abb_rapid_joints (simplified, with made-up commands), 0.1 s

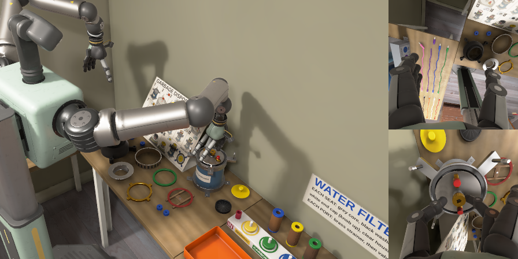R joints 108 46 -120 80 -74 16 -48, 594 -375 182, 0 1 -100, -99 17 0, 34, tips 0 -21 144, 23 103 129, 0 30 148, -23 102 130. L joints 140 40 -126 114 -75 33 -114, 477 236 348, 0 0 -100, 0 -100 0, 126, tips 0 76 145, 23 -74 147, 0 -74 147, -23 -74 147. Torso joints 775. Base. Camera -436 -1033 1201, 64 48 -60, 64 -76 7
T_ROB_R: MoveAbsJ [107.7,45.7,-120.3,79.8,-74.5,15.6,-47.5], v10, fine, tool0;
T_ROB_R: g_MoveTo 34.0;
T_ROB_R: Set_thumb [0.0,-21.3,143.9];
T_ROB_R: Set_index [23.0,102.9,128.8];
T_ROB_R: Set_middle [0.0,30.4,147.7];
T_ROB_R: Set_ring [-23.0,101.9,129.6];
T_ROB_L: MoveAbsJ [140.0,40.4,-126.3,114.3,-74.5,32.8,-113.7], v10, fine, tool0;
T_ROB_L: g_MoveTo 126.1;
T_ROB_L: Set_thumb [0.0,75.7,144.9];
T_ROB_L: Set_index [23.0,-74.0,146.6];
T_ROB_L: Set_middle [0.0,-74.0,146.6];
T_ROB_L: Set_ring [-23.0,-74.0,146.6];
Set_torso [775.0];
Set_base [0.0,0.0,0.0];

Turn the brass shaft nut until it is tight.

T_ROB_R: MoveAbsJ [107.0,43.9,-119.6,78.8,-74.1,15.7,-46.3], v100, fine, tool0;
T_ROB_R: g_MoveTo 31.4;
T_ROB_R: Set_thumb [0.0,-25.5,144.3];
T_ROB_R: Set_middle [0.0,22.7,146.5];
T_ROB_R: Set_ring [-23.0,102.2,129.4];
T_ROB_L: MoveAbsJ [139.9,40.4,-126.3,114.1,-74.5,32.9,-113.8], v20, fine, tool0;
Set_base [0.1,0.0,0.0];
